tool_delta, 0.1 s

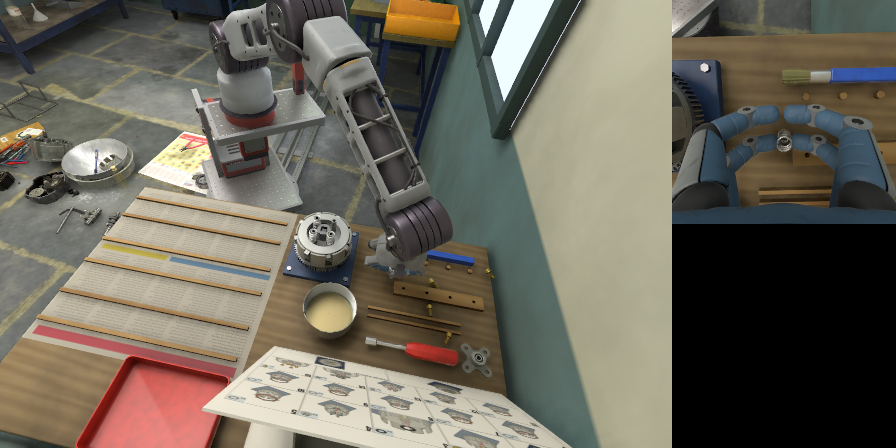R 159 595 388, 8 93 37, 98 -1 -19, 3, tips 18 -11 128, 18 8 127, -18 15 130, -18 -14 130. Camera 626, 4 77 64, 100 -5 0

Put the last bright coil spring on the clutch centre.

R504500490500500500499t500501500i500500500m500492497r500508497
